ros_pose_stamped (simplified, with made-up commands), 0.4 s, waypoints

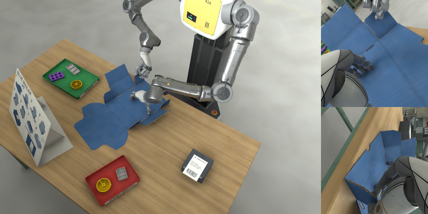R 440 -173 859, 66 -23 -71, 24 97 -9, 3, tips 17 37 122, 19 65 124, 7 47 80, -11 43 72. L 563 -27 810, 7 -3 -100, 16 99 -2, 104, tips 7 21 128, 25 -121 130, 7 -124 129, -11 -119 128. Base. Camera 1223 615 2052, -47 -36 -81, -65 76 4
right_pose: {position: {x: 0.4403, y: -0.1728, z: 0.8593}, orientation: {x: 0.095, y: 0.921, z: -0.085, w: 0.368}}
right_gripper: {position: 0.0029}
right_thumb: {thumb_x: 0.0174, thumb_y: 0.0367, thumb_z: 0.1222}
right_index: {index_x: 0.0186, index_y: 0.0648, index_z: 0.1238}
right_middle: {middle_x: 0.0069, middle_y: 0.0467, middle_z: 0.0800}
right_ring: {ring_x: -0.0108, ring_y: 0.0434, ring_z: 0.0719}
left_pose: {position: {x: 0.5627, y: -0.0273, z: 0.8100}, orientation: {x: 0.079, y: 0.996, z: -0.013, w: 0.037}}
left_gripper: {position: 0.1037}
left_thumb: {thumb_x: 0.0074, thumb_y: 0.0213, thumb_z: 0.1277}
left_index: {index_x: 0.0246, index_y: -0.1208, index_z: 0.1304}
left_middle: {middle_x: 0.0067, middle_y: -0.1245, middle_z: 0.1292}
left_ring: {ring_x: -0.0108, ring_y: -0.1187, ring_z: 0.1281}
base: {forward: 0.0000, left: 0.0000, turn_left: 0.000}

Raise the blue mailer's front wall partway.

right_pose: {position: {x: 0.4413, y: -0.1726, z: 0.8591}, orientation: {x: 0.088, y: 0.922, z: -0.083, w: 0.369}}
right_gripper: {position: 0.0006}
right_thumb: {thumb_x: 0.0188, thumb_y: 0.0444, thumb_z: 0.1222}
right_index: {index_x: 0.0196, index_y: 0.0564, index_z: 0.1239}
right_middle: {middle_x: 0.0068, middle_y: 0.0472, middle_z: 0.0794}
right_ring: {ring_x: -0.0108, ring_y: 0.0436, ring_z: 0.0715}
left_pose: {position: {x: 0.5623, y: -0.0237, z: 0.8000}, orientation: {x: 0.075, y: 0.997, z: -0.002, w: 0.035}}
left_thumb: {thumb_x: 0.0061, thumb_y: 0.0002, thumb_z: 0.1335}
left_index: {index_x: 0.0246, index_y: -0.1038, index_z: 0.1349}
left_middle: {middle_x: 0.0067, middle_y: -0.1129, middle_z: 0.1319}
left_ring: {ring_x: -0.0109, ring_y: -0.1193, ring_z: 0.1275}
base: {forward: 0.0001, left: -0.0005, turn_left: 0.000}
